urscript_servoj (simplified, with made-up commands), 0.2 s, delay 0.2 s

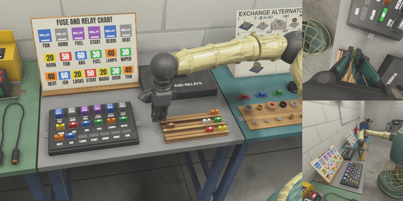R joints 98 39 87 112 97 90 10, 663 -70 898, -1 0 -100, 90 -44 -1, 8. Torso joints 523. Base. Camera 109 450 1747, 53 -46 -71, -60 -79 6
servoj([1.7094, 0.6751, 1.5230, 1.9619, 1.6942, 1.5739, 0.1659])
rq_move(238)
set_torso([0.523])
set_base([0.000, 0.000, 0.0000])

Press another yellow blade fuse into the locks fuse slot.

servoj([1.6921, 0.4420, 1.5304, 1.7420, 1.6830, 1.5647, 0.1790])
rq_move(255)
set_torso([0.524])
set_base([0.000, 0.000, 0.0007])
